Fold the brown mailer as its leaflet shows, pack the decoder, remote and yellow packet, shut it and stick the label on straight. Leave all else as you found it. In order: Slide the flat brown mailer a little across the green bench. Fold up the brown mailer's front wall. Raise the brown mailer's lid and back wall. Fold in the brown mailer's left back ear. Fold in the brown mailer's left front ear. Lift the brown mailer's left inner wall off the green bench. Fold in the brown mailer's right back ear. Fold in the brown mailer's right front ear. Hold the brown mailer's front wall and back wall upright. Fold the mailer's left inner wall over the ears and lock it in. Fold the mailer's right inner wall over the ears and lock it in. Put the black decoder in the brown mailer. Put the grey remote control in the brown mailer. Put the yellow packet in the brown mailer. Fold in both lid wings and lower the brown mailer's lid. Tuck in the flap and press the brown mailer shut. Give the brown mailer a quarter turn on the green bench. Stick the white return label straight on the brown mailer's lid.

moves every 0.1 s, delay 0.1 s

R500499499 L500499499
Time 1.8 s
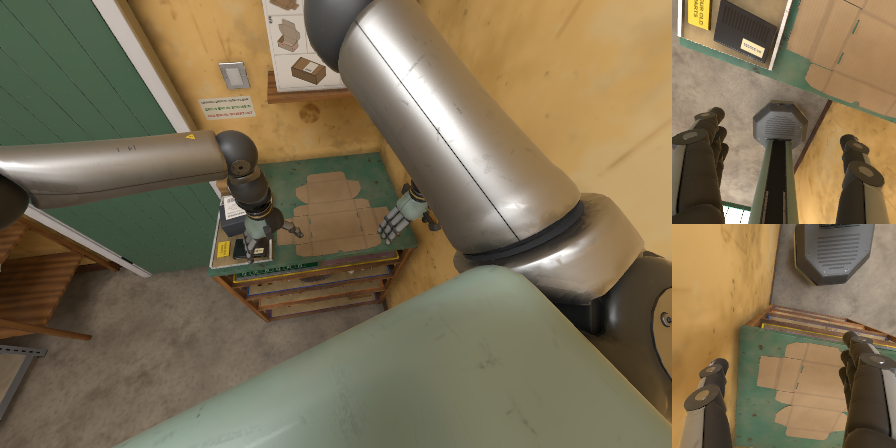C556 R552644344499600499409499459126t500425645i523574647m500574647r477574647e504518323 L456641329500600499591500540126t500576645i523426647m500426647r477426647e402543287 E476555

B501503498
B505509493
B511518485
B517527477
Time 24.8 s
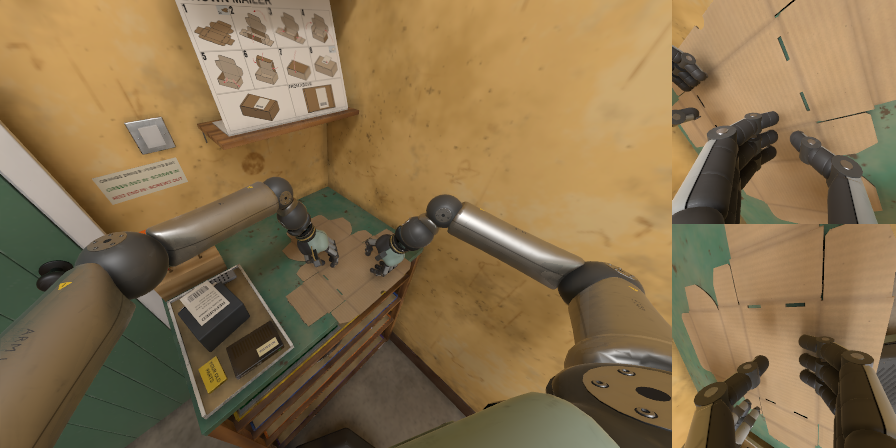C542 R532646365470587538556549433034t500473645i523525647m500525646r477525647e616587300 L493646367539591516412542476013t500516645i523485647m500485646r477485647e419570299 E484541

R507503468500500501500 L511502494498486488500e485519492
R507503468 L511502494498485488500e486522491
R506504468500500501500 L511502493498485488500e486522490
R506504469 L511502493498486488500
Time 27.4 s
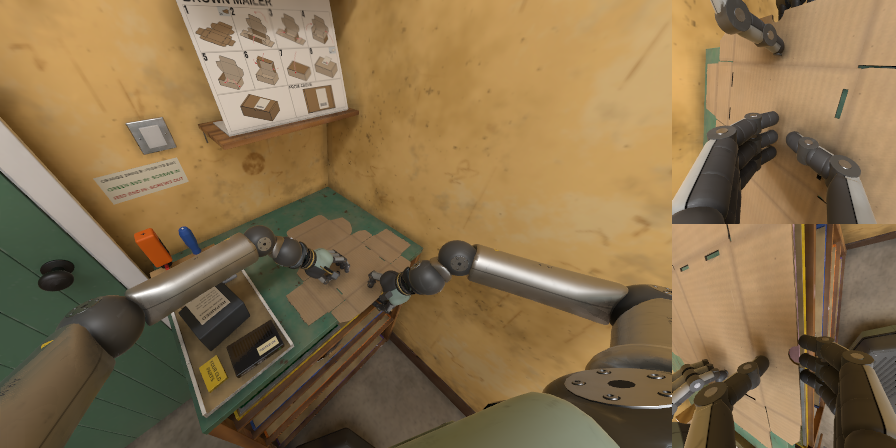C542 R531658349467586539555551434034t500474645i523525647m500525646r477525647e622589293 L501654364558575531449563442007t500510642i523485647m500485646r477485647e407592290 E484541

R498485503 Lt500511505
R499481501 Lt500514506
R497479502 Lt500516506
R494480505m500499500r500499500 Lt500518507
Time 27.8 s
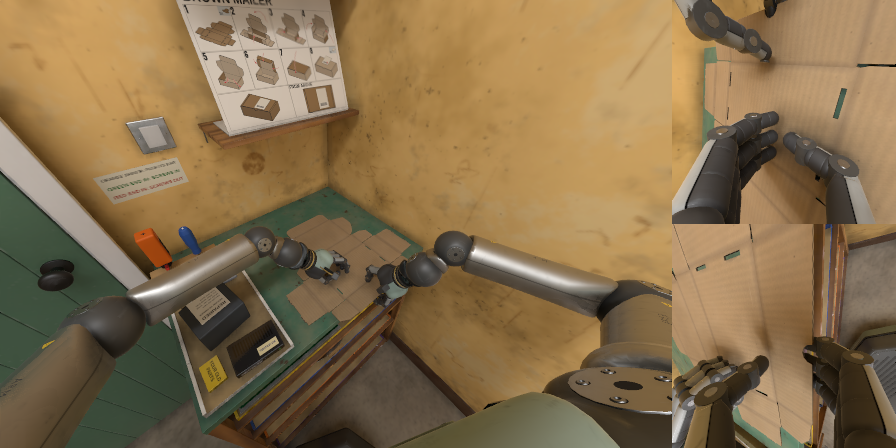C542 R530652351468586539555551434035t500473645i523526647m500526647r477526647e621587295 L502654364558575531449563442005t500508641i523485647m500485646r477485647e407592289 E484541

R492481508r500498500 Lt500519507
R490483511500499500500i500498499r500496499 Lt500521507
R487485513i500496499m500496499 Lt500523507
R485487514500500500500m500494499r500494498 Lt500524508
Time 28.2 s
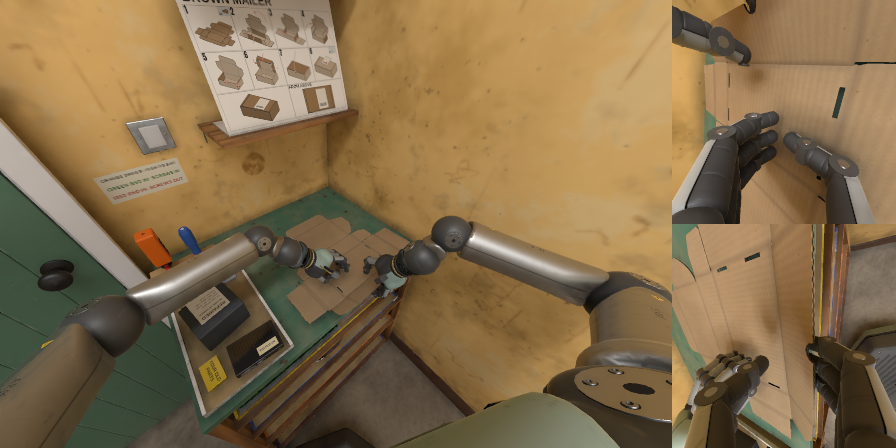C542 R527645354468586538556550434038t500473645i523529647m500529647r477529647e616588300 L501654364558575532449564442006t500509642i523485647m500485646r477485647e406591290 E484541

R485490515i500495499r500493498e484501517 Lt500525507
R485494515501501501500i500494499m500493499r500492498e487497515 L499509497t500526507
R485497515502500502500i500494499m500493499e489500511 Lt500526507
R485501515502500502500i500494499m500493499r500492499 Lt500527506
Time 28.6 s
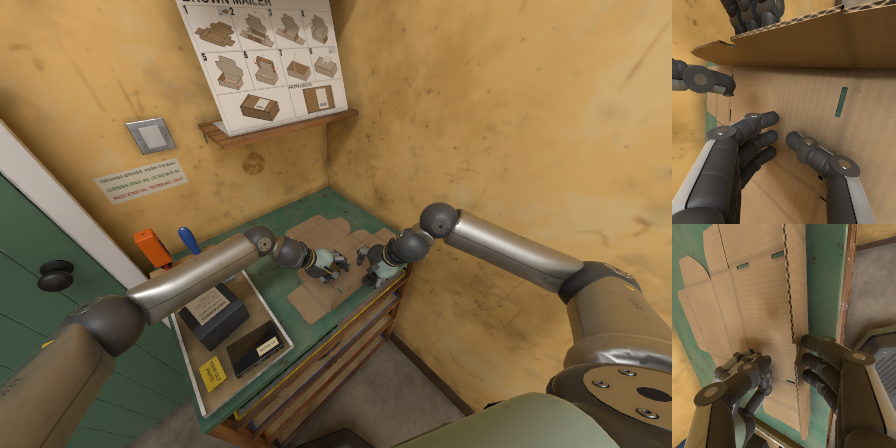C542 R522643360467586539556551434036t500473645i523527647m500527647r477527647e611588306 L502654365558575532449564443008t500512643i523485647m500485646r477485647e407591289 E484541

R486504514i500497499m500496499r500497499 Lt500528506
R494502505496500497500m500496499r500496499e486497514 Lt500529506
R503499496491500492500t500501500i500498500m500496499r500497500e482485522
R507498491489500489500t500502500i500500501m500498500r500500501e482481524
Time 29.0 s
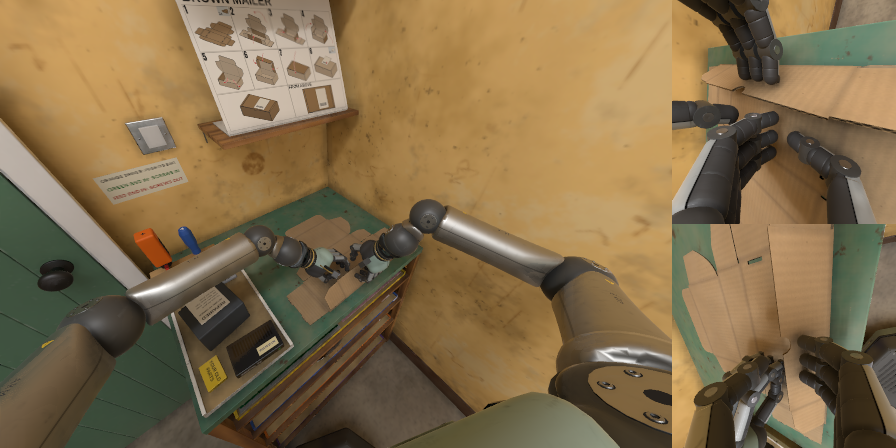C542 R519644363469588536557547433034t500473645i523524646m500525647r477524646e606587312 L502653365558575532449564443010t500513644i523485647m500485646r477485647e407591289 E484541

R508501489488500489500t500505499i500498500m500498500r500499501e483475523 Lt500529506
R506503492490501491500t500505499r500499500e487473519
R505504495492501493500t500505499i500497500m500497500r500498500e487475516
R504505496493500494500t500504499r500497499e488479513 Lt500529505
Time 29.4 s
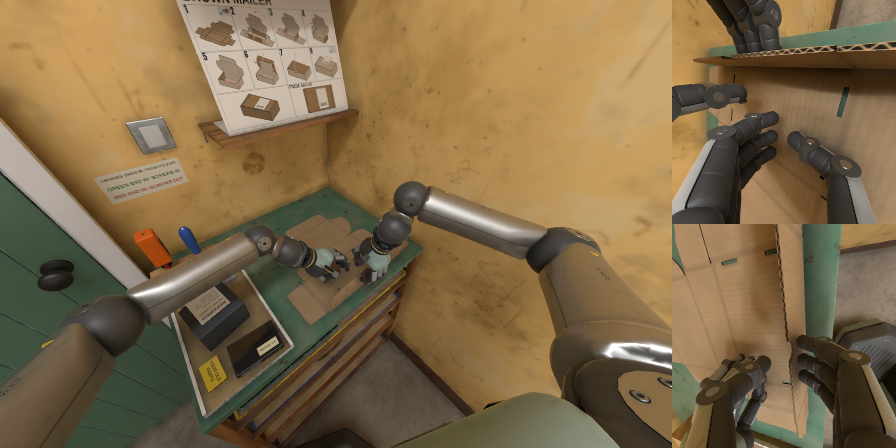C542 R522644359482596521562528426028t500477644i523522646m500523646r477523646e600576319 L502653365558575532449564443010t500513644i523485647m500485646r477485647e407591289 E484541

R503504497493500494500t500504499i500497499m500497499r500497499e488481512
R502503498494500495500t500505499i500496499m500496499r500496499e487484511
R502503499496500495500t500505499i500496499m500496499 Lt500529505
R501502499497500496500t500505499r500496500e490492507
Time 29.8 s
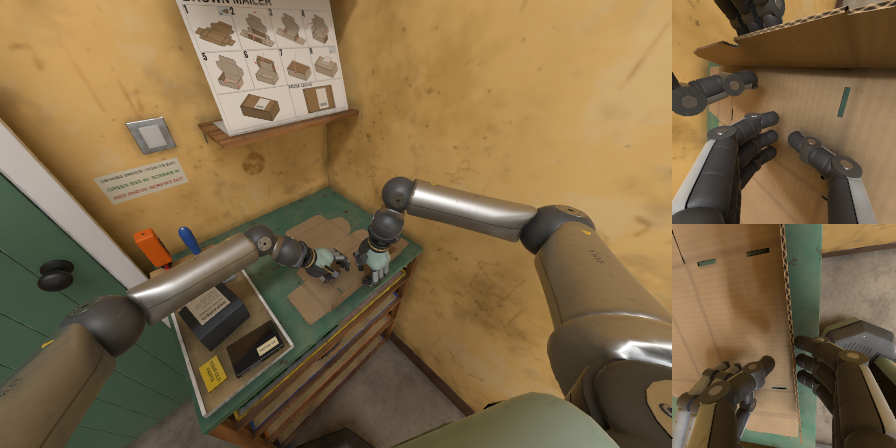C542 R523646358489599512563516424020t500482643i523519646m500520646r477521646e596570324 L502653365558575532449564443011t500514643i523485647m500485646r477485647e407591289 E484541

R501502498497500497500t500505498i500496499m500496499r500496499
R501502498497500498500t500505498i500496499m500496499r500496499e492494505
R500503498497500497500t500505498i500495499m500495499r500495499e492493505
R500503499497500497500t500505499
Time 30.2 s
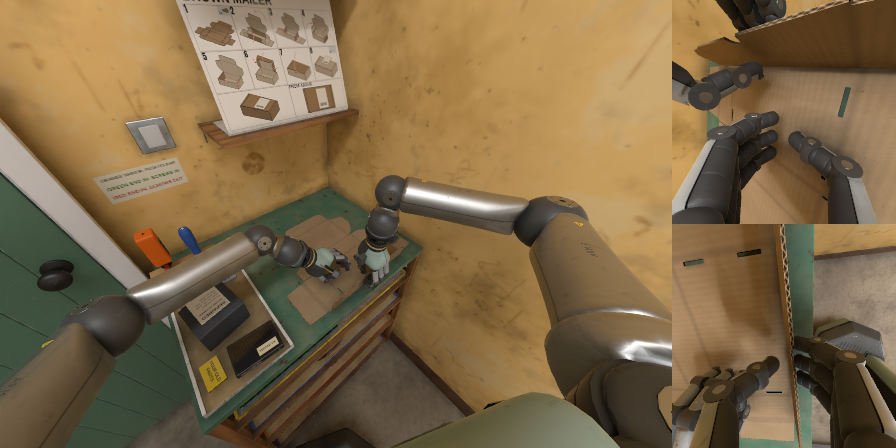C542 R524648357494600507564509424010t500488641i523515645m500516645r477516645e593567326 L502653365558575532449564443011t500515643i523485647m500485646r477485647e407591289 E484541

R500502499497500498500t500505499i500496499m500496499r500496499e493495504
R500501499t500505499i500496499m500496499r500496499
R499500499500500499500t500505499i500496499m500495499r500495499
Rt500505498i500495499m500495499r500495499
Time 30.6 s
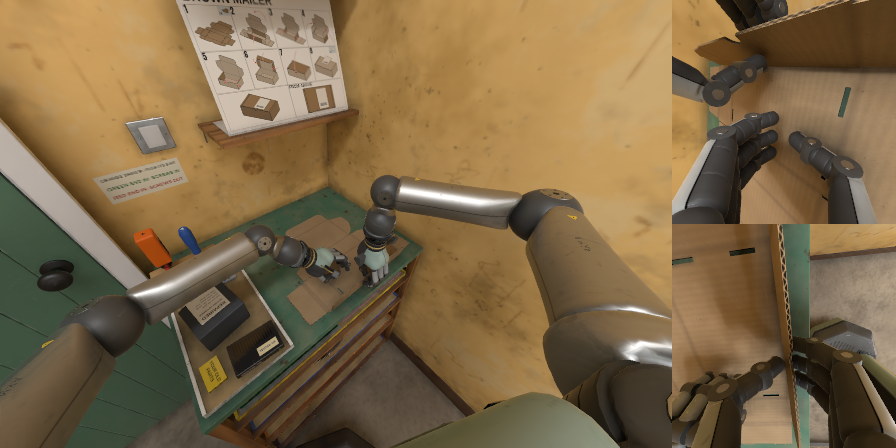C542 R524649357496600504564506424003t500492640i523512644m500513644r477513645e591565327 L502653365558574532449565443011t500515643i523485647m500485646r477485647e407591289 E484541

Rt500505498i500495499m500495499r500495499
Rt500506498i500495499m500495499r500495499
Ri500495499m500494499r500494499
Rt500505498i500496499m500496499r500496499
Rt500501499i500499499m500499499r500499499
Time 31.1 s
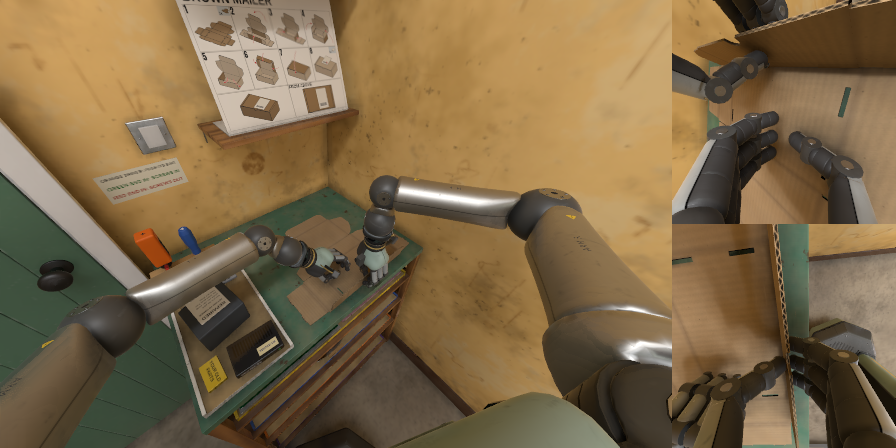C542 R524649357497600504564505424001t500493640i523511645m500512645r477512645e591565327 L502653365558575532449565443011t500515643i523485647m500485646r477485647e407591289 E484541

R499500500t500499500i500501500m500501500r500501500
hold
Rt500499500i500501500m500501500r500501500
Rt500499500i500501500
hold
Rm500501499r500501499
hold
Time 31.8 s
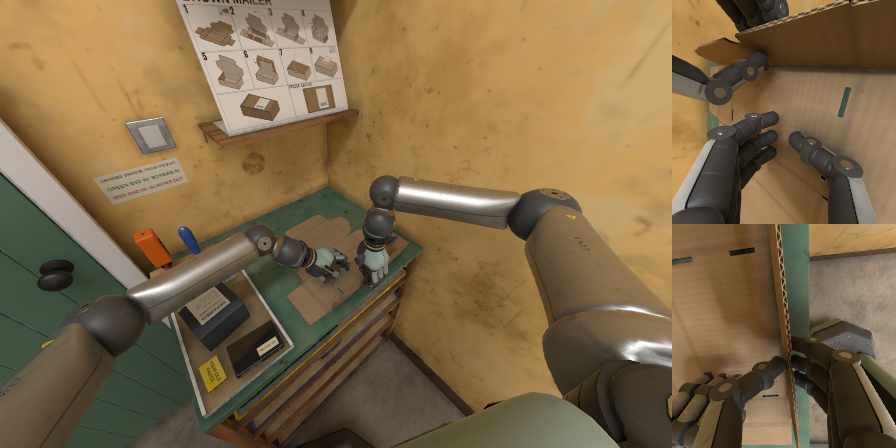C542 R524649357497600504564505424003t500493640i523513645m500513645r477514645e591565327 L502653365558575532449565443011t500515643i523485647m500485646r477485647e407591289 E484541

Lt500528506
Rt500493505i500503502m500503502r500502502
R499499500501498501500t500496504m500500502r500500502
R499499500501497501500t500498504m500499502r500499502e501496500
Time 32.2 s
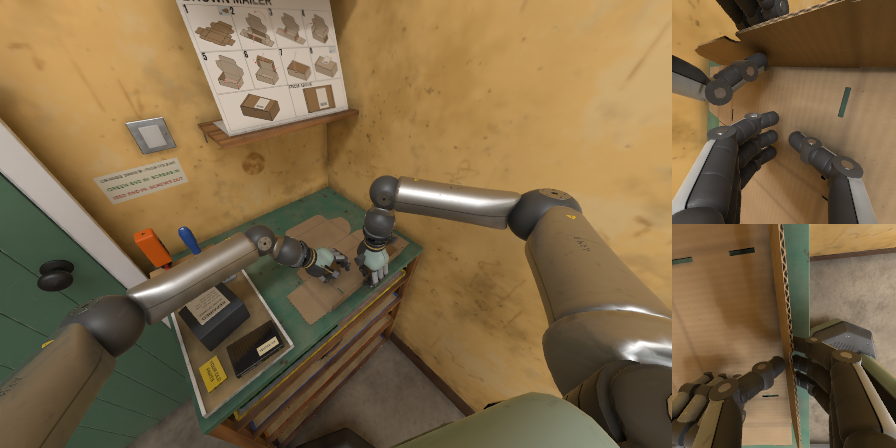C542 R524649357496600505565506424009t500489644i523515647m500516646r477516646e592565326 L502653365558574532449565443011t500515643i523485647m500485646r477485647e407591289 E484541

R499499499501498501500t500502501i500501500m500496500r500496500e500492501
R499499499t500504501m500501500r500498500e501492500
R500499499t500505500m500501500r500501500e499494501
R500500499t500500499i500499500m500499500r500499500e499494501
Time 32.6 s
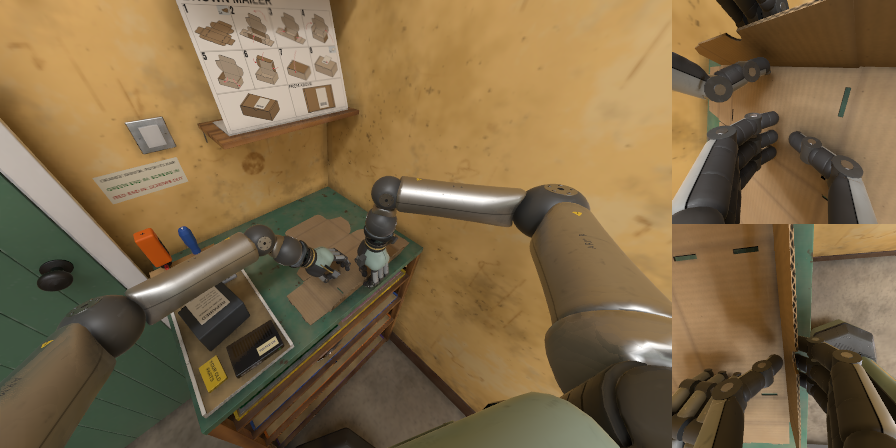C542 R524649357495600506566507425007t500491645i523516647m500516647r477515647e592562326 L502653365558575532449565443012t500515644i523485647m500485646r477485647e407591289 E484541

R501500498t500504498i500496499m500495499r500496499e499495501
Rt500510494i500493497m500492497r500492497e499494501
Rt500517491i500489496m500489496r500489496
Rt500515491m500490496r500490496
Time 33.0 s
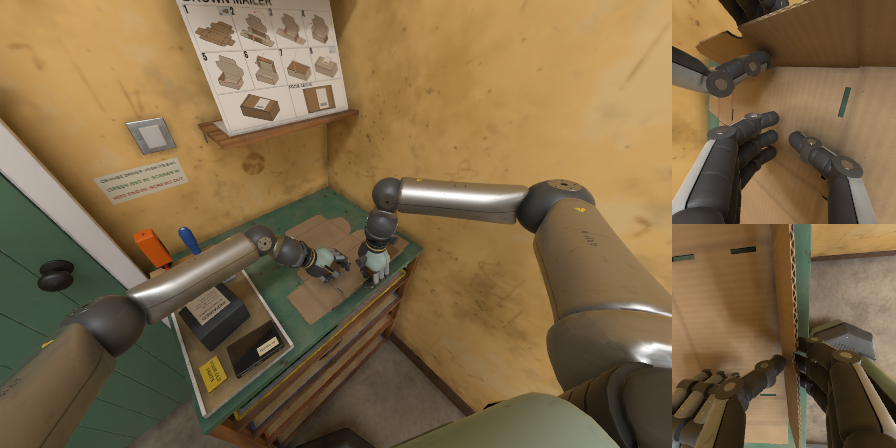C542 R525649356495600506566507425000t500496642i523512645m500512646r477512646e593560326 L502653365558574532449565443011t500515644i523485647m500485646r477485647e407591289 E484541

Rt500514492i500491497m500490496r500490496
Lt500527505
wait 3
L494502495t500527506
L490492495
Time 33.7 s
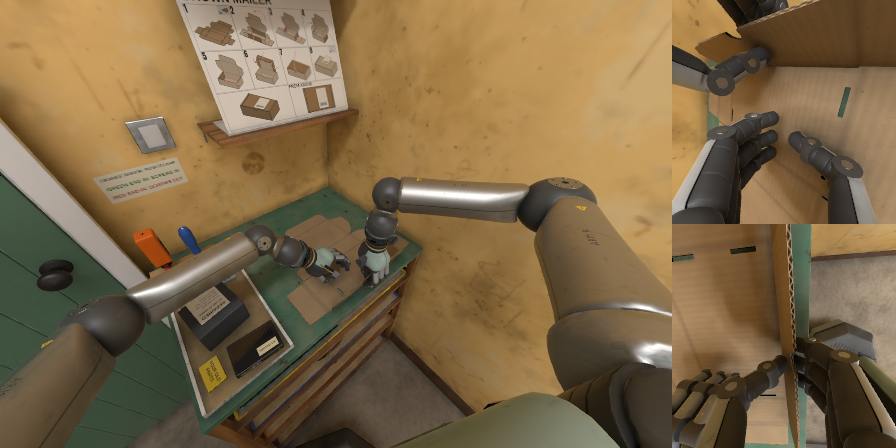C542 R524649356495600505566507426000t500496642i523511645m500512646r477512646e593560326 L501651364558575532449564442016t500519645i523485647m500485646r477485647e406591289 E484541

L488485496
R500497499 L488482497500500501500t500520502i500498500m500498500r500498500
R501491499500502500500e500491500 L487482501502502502500t500516499i500494500m500494500r500494500
R502485498500504500500e499484501 L483483507504504504500t500500497i500491500m500491500r500491500e498491502
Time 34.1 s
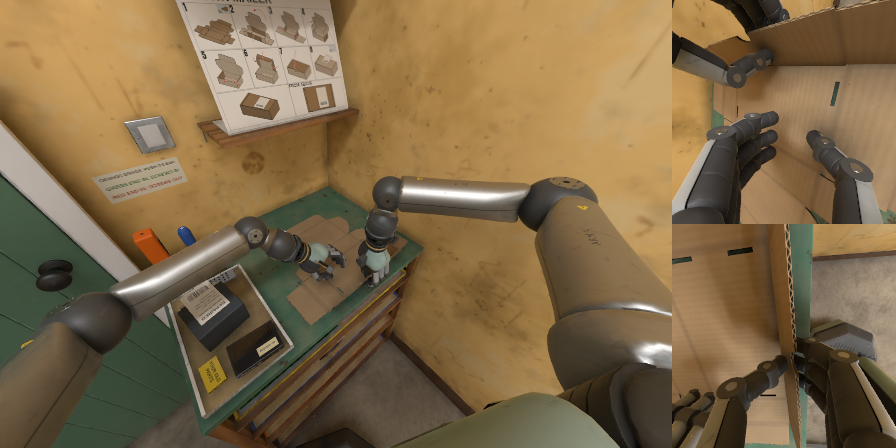C542 R525647356495600505566507425000t500496642i523511645m500512646r477512646e593558325 L497646364557576532447563443039t500540649i523483647m500484646r477483647e402587288 E484541

R502482499500504500500e499481501 L476482512506507507500t500492497i500489500m500489500r500489500e494477506
R502483499500504499500e499480500 L469479516507508509500t500492497i500489500m500488500r500489500
R502482500500505499500e498480500 L465475519509509510500t500495498i500492500
R502481499500505500500e497479499 L466479517509509509500
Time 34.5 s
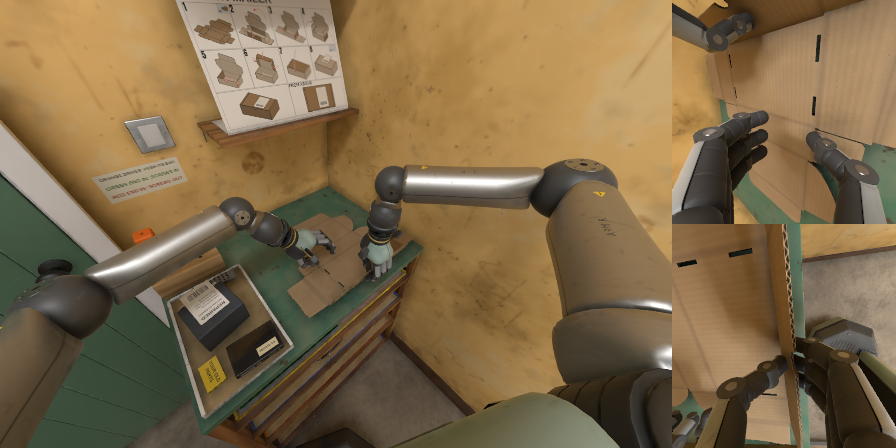C542 R526639356496600506560507421000t500496642i523511645m500512646r477512646e593549325 L484637371551579534434561457045t500534645i523471647m500471646r477471647e399576290 E484541

R501481498500504500500e497481499 L470486515508507506500
R502482498500504500500e498481498 L472497513507506502500
R502483500500505500500e496480498 L477509512507505498500
R501483500500504500500e496482498 L478519511506504494500
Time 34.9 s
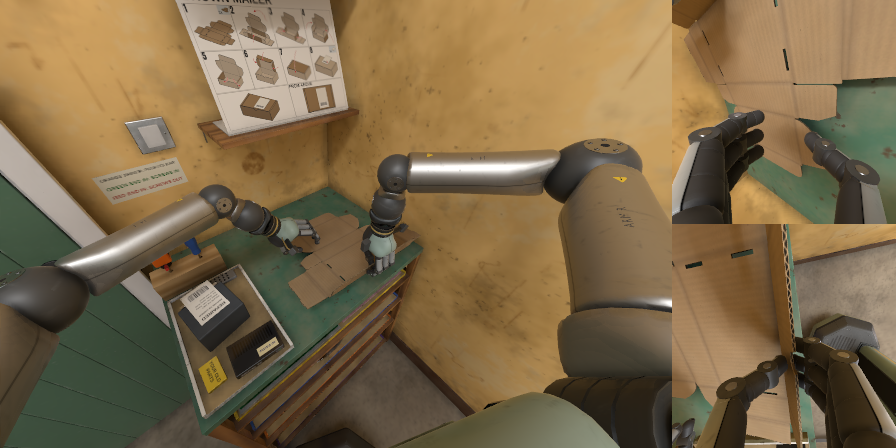C542 R527632356496600506555507417000t500496642i523511645m500512646r477512646e594541324 L473635378552577538428563471046t500533645i523469647m500469646r477469647e394574288 E484541

R500489499500502499500e498489499 L480525509506503492500
Re497497501 L482526509506503491500
L486522506504502492500
L491516505503501494500
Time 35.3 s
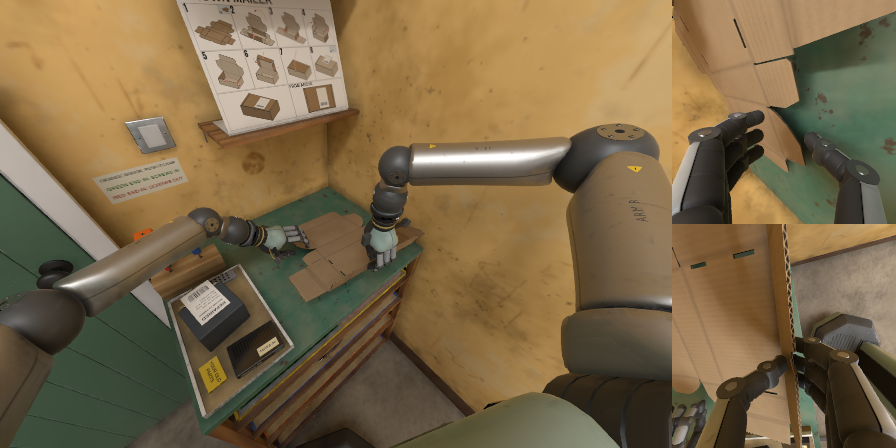C542 R527630356497600506554507416000t500496642i523511645m500512646r477512646e594538323 L466646382562567540435573479046t500533645i523469647m500469646r477469647e392582284 E484541

L503508507
L513502510501500499500
L519499512
L518500512
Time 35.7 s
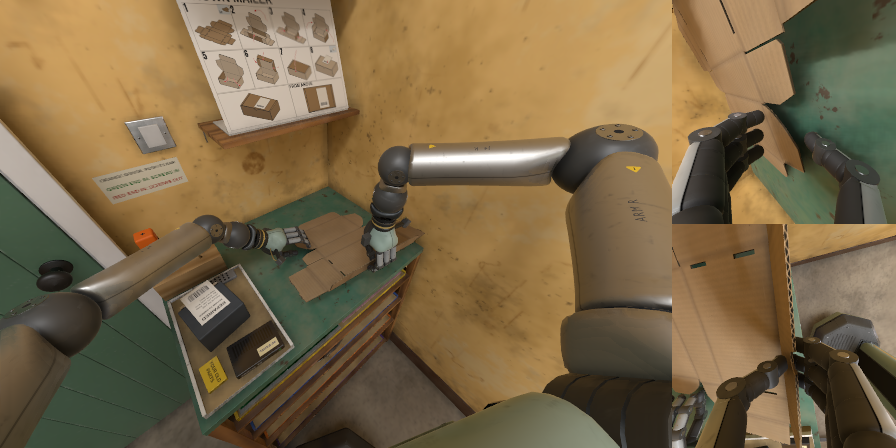C542 R527630356497600506554507416000t500496642i523511645m500512646r477512646e593538323 L469648387564565541437575480046t500533645i523469647m500469646r477469647e398584287 E484541

L518499512
L517499512
L517499511
R500500498 L516499511
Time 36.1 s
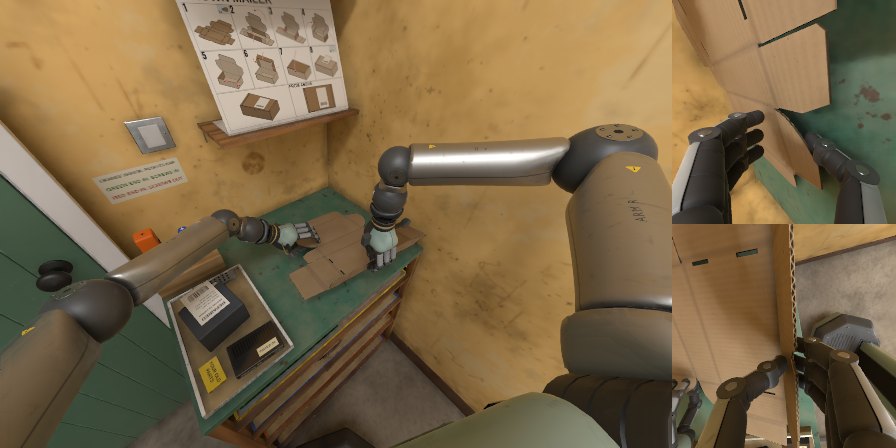C542 R527630356497600506554507416000t500496642i523512646m500512646r477511645e593538323 L478649393564565541437575480047t500533645i523469647m500469646r477469647e407583292 E484541

R500504498t500513493i500490496 L510499506
R500510499 Lt500499500
R499516499
R498520499
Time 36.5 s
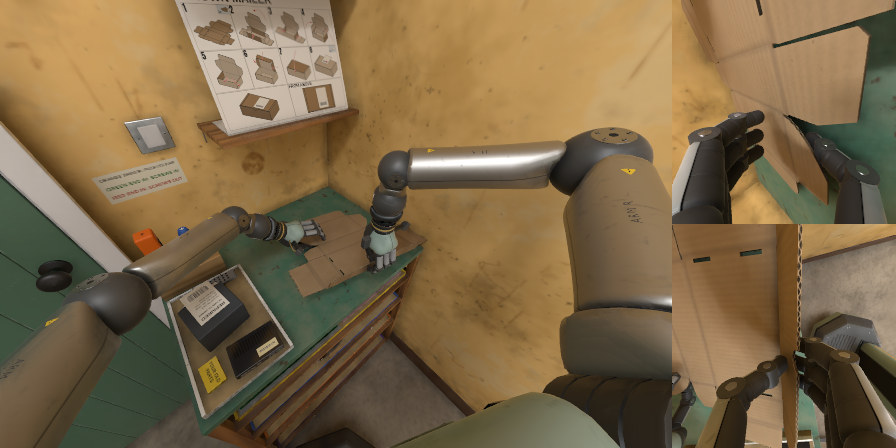C542 R527634356496600506554507416000t500496642i523513646m500512646r477510645e593540324 L480649394564565541437575480047t500533645i523469647m500469646r477469647e411583294 E484541

R499523498
R500522499
R500517499r500493497
R500513499t500510495i500492496m500493497r500495498e495503503
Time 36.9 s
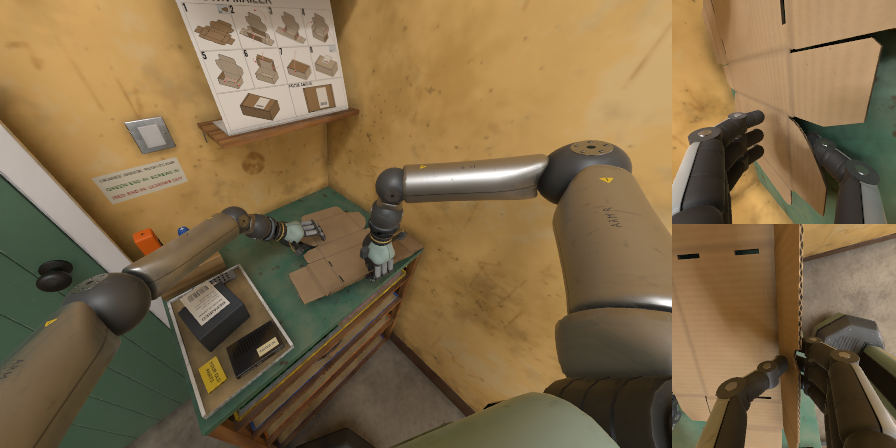C542 R527644356497600506554507416000t500496642i523513646m500512646r477510645e592545325 L480649394564565541437575480046t500533645i523469647m500469646r477469647e411583293 E484541

R499508499t500503498i500497499m500497499r500498499e497501502
R499505499t500499500i500501500m500501500r500500499
R498504500r500501500
R498504500t500499500i500501500m500501500
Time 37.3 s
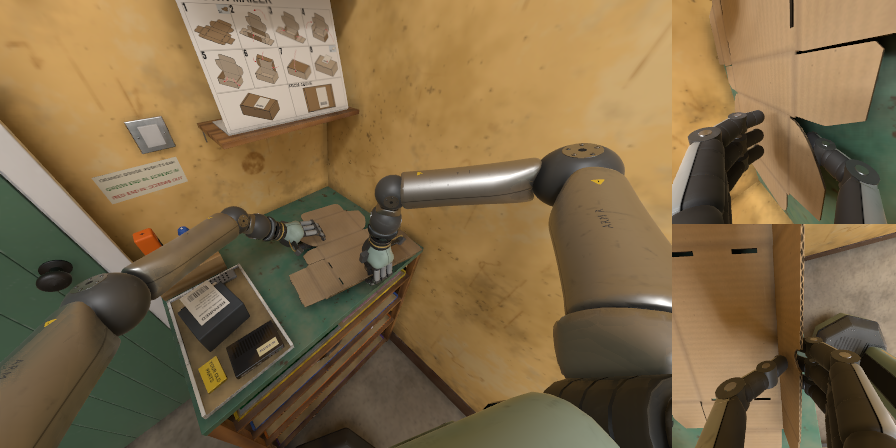C542 R527647356496600506554507416000t500495642i523515646m500513646r477512645e591546326 L480649394564565541437575480046t500533645i523469647m500469646r477469647e411583294 E484541

R499504500t500499500r500501500
R499503500t500497500i500503500m500503500r500503500 Lt500499500
Rt500489501i500507499m500507499r500508500
R499499500t500482502i500510500m500511500r500511501
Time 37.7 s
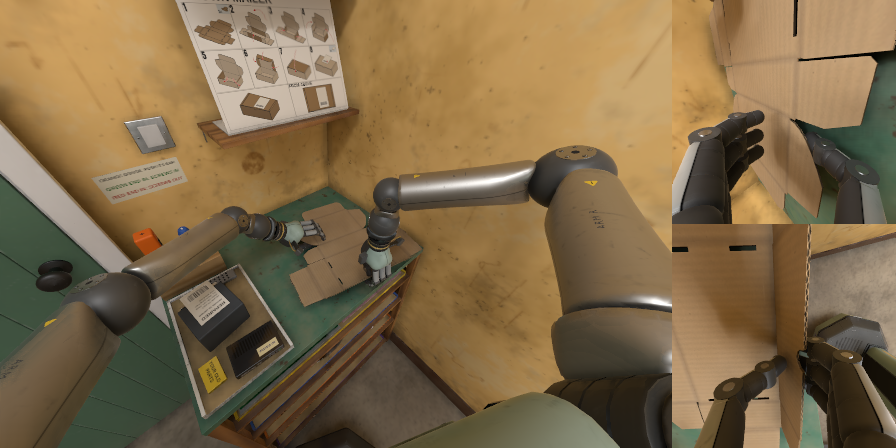C542 R526648357497600506554507416007t500492643i523517646m500516646r477515645e590546326 L480649394564565541437575480046t500533645i523469647m500469646r477469647e411583293 E484541

Rt500481502i500512500m500512500r500513501
R499499500t500484502i500510501m500511501r500511501
Ri500506500m500506500r500507500
R499499499i500502500m500502500r500502500
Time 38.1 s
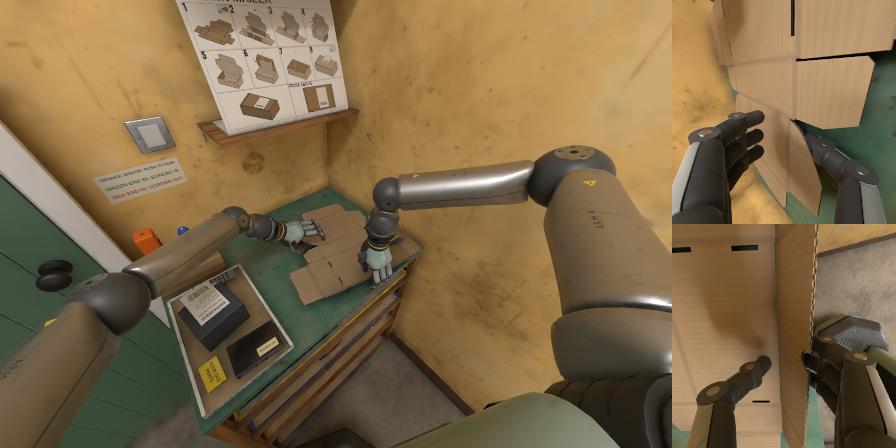C542 R526648357497600506554507416038t500473645i523529647m500529646r477528646e590546326 L480649394564565541437575480046t500532645i523469647m500469646r477469647e411583294 E484541

Rt500497500i500499500m500499500
hold
R499499499 L500499499
R499502504498502499500 L501499501500501500500
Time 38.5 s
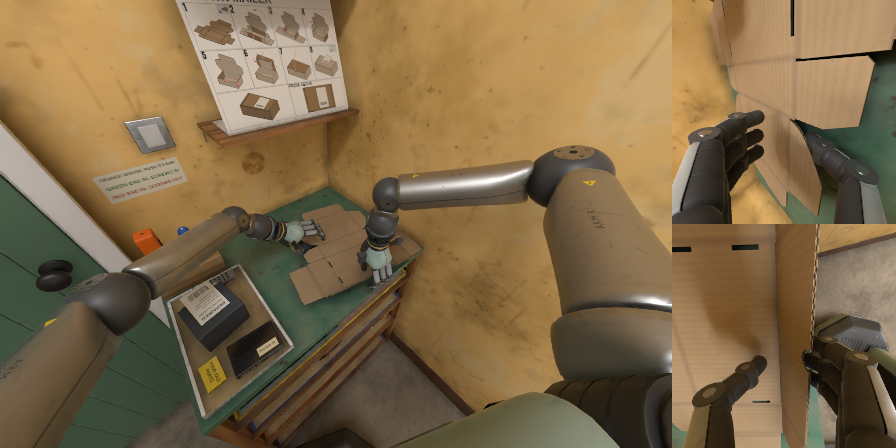C542 R526648357497600506554507416040t500471645i523529647m500528646r477528646e590546326 L480649394564565541437575480046t500532645i523469647m500469646r477469647e411583294 E484541

R498505509495503497500 L502498504500502500500
R497506511493503496500 L502498506
R496506510494503496500 L503498506500502500500
R497507506496502498500 L503498505
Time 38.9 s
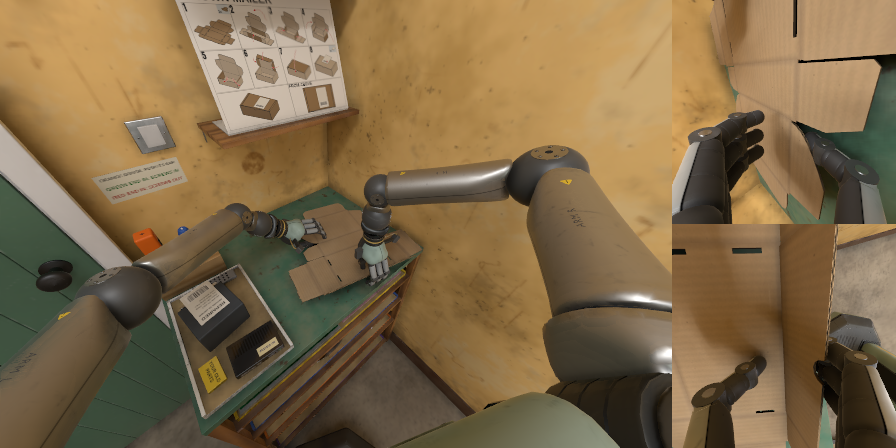C542 R525651362502600497550497413040t500471645i523528647m500528646r477528646e581548330 L481649397565565539437575482046t500532645i523469647m500469646r477469647e417581296 E484541

R499509502498501499500 L503497504501502500500
R501511499500501499500 L504498504500502500500t500499500
R501513498 L504496505501503500500t500499500
R502512498t500498501 L505491501506506502500
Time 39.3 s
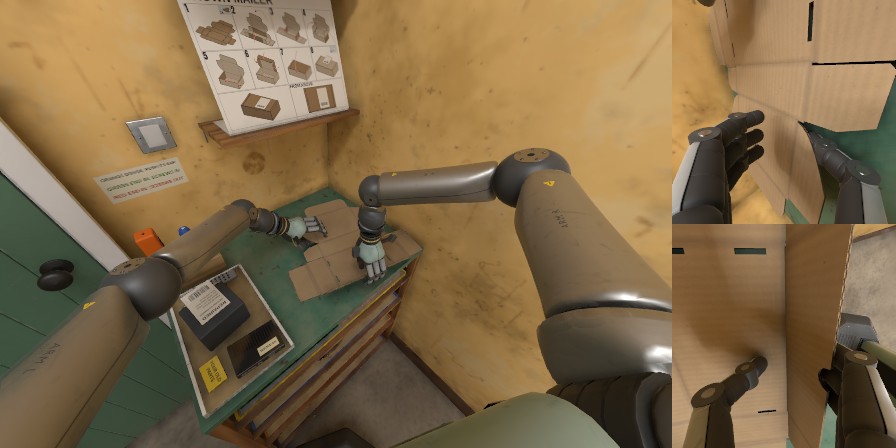C542 R525654364502600497549497413038t500472644i523528647m500528646r477528646e580550331 L482649400567565537436575484049t500535645i523469647m500469646r477469647e426579300 E484541

L505487496512510504500t500496499
R503510496t500496502 L505484492514512505500
L506482490514513506500t500494499
Rt500495503 L509480489514512507500t500493499
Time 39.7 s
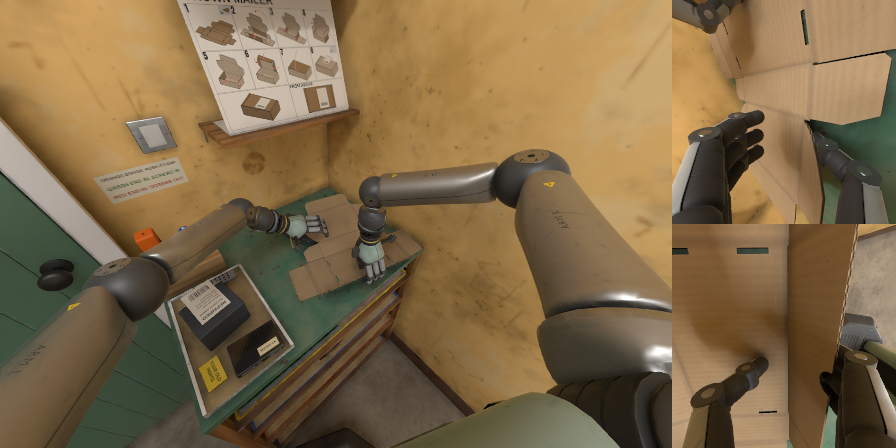C542 R525654364501600498549498413037t500473643i523528647m500528646r477528646e580550331 L484642397568563538429570511050t500537645i523469647m500469646r477469647e416578297 E484541

Rt500494503 L510481488515512507500t500492499
L511483486515513506500
Rt500494503 L511484486514513506500t500491499
Rt500493503 L511485485514512506500
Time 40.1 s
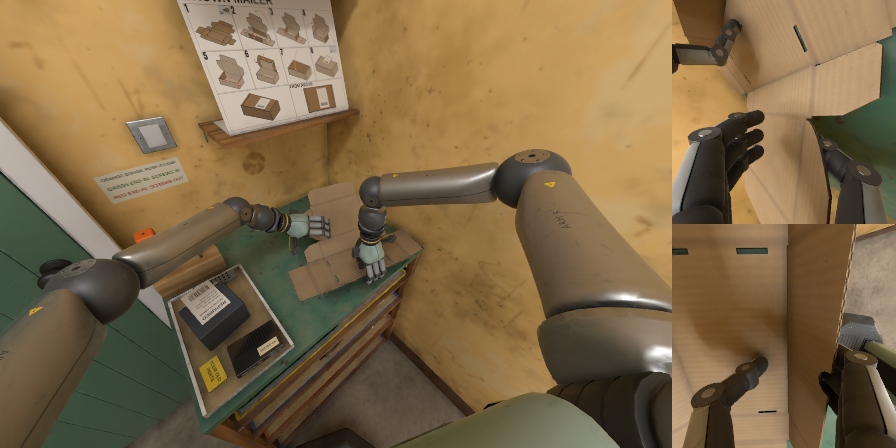C542 R525654364501600498549498413037t500473644i523528647m500528646r477528646e580550331 L487637392569561539427559535048t500535645i523469647m500469646r477469647e408575295 E484541

Rt500493504 L511487484514512506500t500492499e486490495
Rt500492504 L510490482514512507500t500493499
L510491481514512507500t500493499
Rt500491503 L509494481513512506500
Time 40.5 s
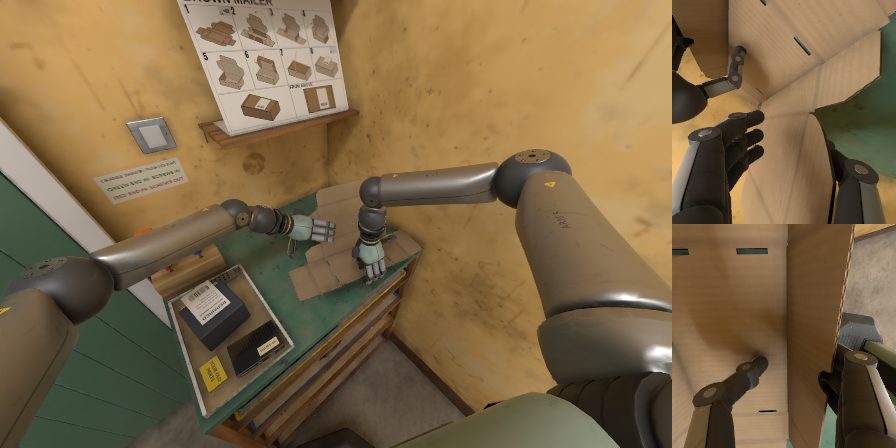C542 R524654364501600498549498413038t500472645i523528647m500528646r477528646e580550331 L492632384570559540431540561044t500531645i523469647m500469646r477469647e401572293 E484541

L509494481514512506500t500495499
L508496481514511507500
Rt500491502 L508499480514511507500t500497499
Rt500490502 L508501479513511507500
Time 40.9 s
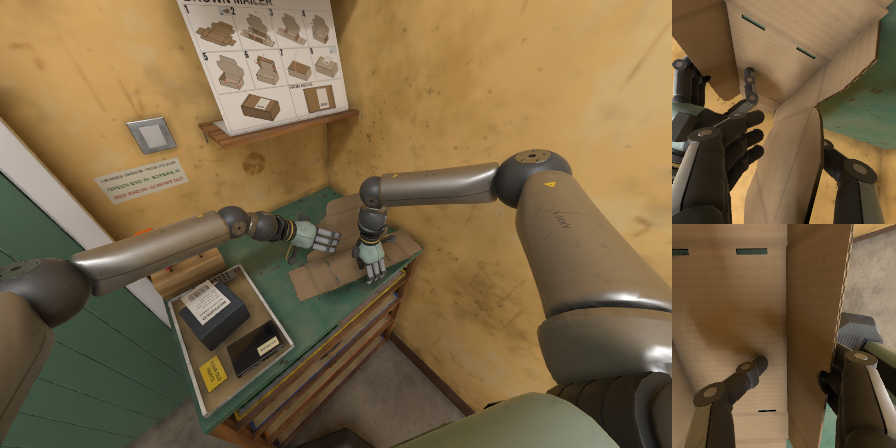C542 R524654364501600498549498413038t500472645i523528647m500528646r477528646e580550331 L495631376571558540440519578043t500530645i523469647m500469646r477469647e396570291 E484541

L508502479513511507500t500498499
L508503480513511507500t500499499
Rt500490502 L506505481512510506500
L497502493502502501500t500499500
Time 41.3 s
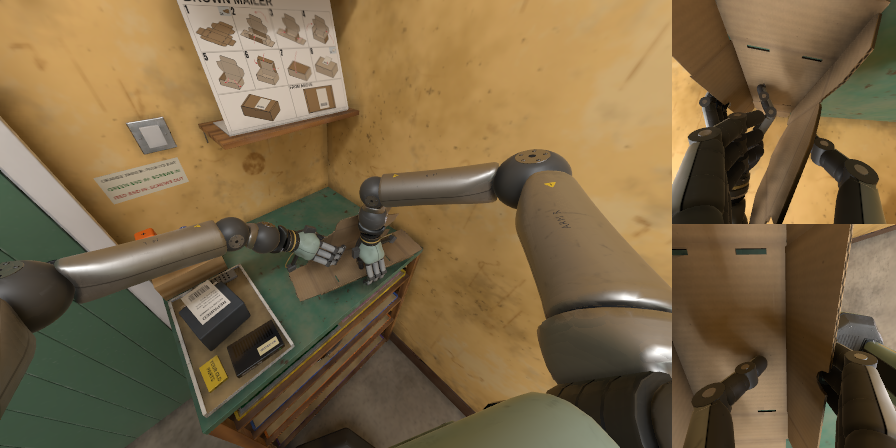C542 R524654364501600498549498413039t500471645i523528647m500528646r477528646e580550332 L497632368571557541451499587047t500533645i523469647m500469646r477469647e393569289 E484541

Rt500490503 L487499505492494496500
Rt500490503 L481498512487490494500
Rt500489503 L480497514486489493500
L479498513487490494500
